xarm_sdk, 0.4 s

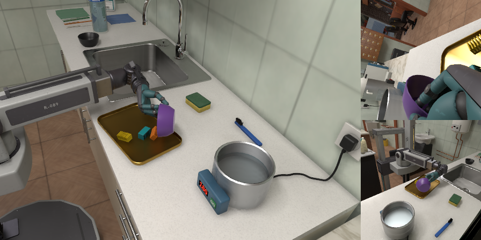R 600 -149 119, 58 -80 12, -69 -57 -46, 0, tips 16 40 121, 21 55 121, 4 48 122, -12 50 119, -27 66 107. Camera 268 -860 676, 38 69 -62, 89 -45 5
arm.set_servo_cartesian([599.7, -148.7, 118.8, -75.2, -61.8, -157.1])
arm.set_gripper_position(0)
arm.move_thumb(16.1, 39.8, 120.8)
arm.move_index(21.4, 55.0, 121.1)
arm.move_middle(3.6, 48.4, 121.7)
arm.move_ring(-12.2, 49.7, 119.5)
arm.move_little(-27.5, 66.3, 107.5)

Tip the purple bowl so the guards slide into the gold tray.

arm.set_servo_cartesian([589.8, -143.1, 131.0, -60.2, -52.6, -170.7])
arm.move_thumb(8.4, 59.9, 110.7)
arm.move_index(19.7, 42.1, 116.3)
arm.move_middle(4.8, 42.7, 119.0)
arm.move_ring(-11.5, 45.6, 117.7)
arm.move_little(-27.5, 66.2, 107.5)
